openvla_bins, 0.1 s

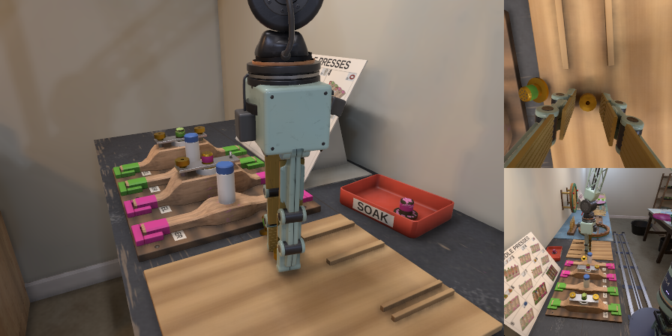R 46 113 535, 3 93 37, 22 35 -91, 41. Camera 329, -3 -93 -37

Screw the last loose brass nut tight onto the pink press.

128 128 128 128 128 128 23
